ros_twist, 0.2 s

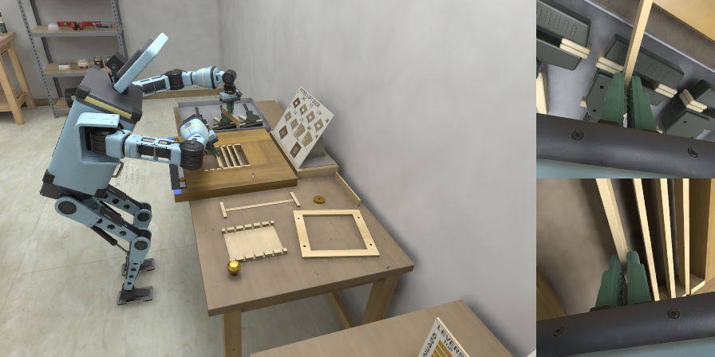R 525 -43 857, 50 1 -86, 86 1 50, 6. L 662 319 930, 0 -1 -100, -97 -25 0, 6. Base. Camera 339 -1577 1712, 24 80 -54, 96 -27 4

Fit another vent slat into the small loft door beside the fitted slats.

right_twist: {linear: {x: 0.013, y: 0.001, z: -0.023}, angular: {x: 0.00, y: 0.00, z: 0.00}}
right_gripper: {position: 0.000}
left_twist: {linear: {x: 0.000, y: 0.000, z: 0.000}, angular: {x: 0.00, y: 0.00, z: 0.00}}
left_gripper: {position: 0.000}
cmd_vel: {linear: {x: 0.000, y: 0.000}, angular: {z: 0.00}}
